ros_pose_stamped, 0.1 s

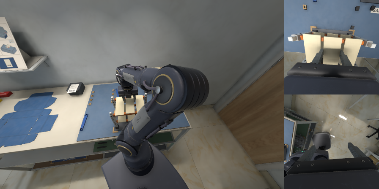R 390 -297 396, 0 0 -100, 0 -100 0, 110. L 184 416 230, -1 0 -100, 87 -50 -1, 53. Base. Head 53 49. Camera 19 62 726, 40 53 -75, 80 -61 0
right_pose: {position: {x: 0.3901, y: -0.2967, z: 0.3958}, orientation: {x: -1.000, y: 0.000, z: 0.001, w: 0.001}}
right_gripper: {position: 0.1100}
left_pose: {position: {x: 0.1843, y: 0.4164, z: 0.2296}, orientation: {x: -0.866, y: -0.500, z: 0.004, w: 0.004}}
left_gripper: {position: 0.0531}
base: {forward: 0.0000, left: 0.0000, turn_left: 0.000}
head: {pan: 0.921, tilt: 0.850}

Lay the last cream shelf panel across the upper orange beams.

right_pose: {position: {x: 0.3901, y: -0.2969, z: 0.3957}, orientation: {x: -1.000, y: 0.000, z: 0.001, w: 0.001}}
left_pose: {position: {x: 0.1841, y: 0.4160, z: 0.2243}, orientation: {x: -0.866, y: -0.500, z: 0.003, w: 0.004}}
left_gripper: {position: 0.0432}
base: {forward: -0.0003, left: 0.0000, turn_left: 0.000}
head: {pan: 0.918, tilt: 0.849}
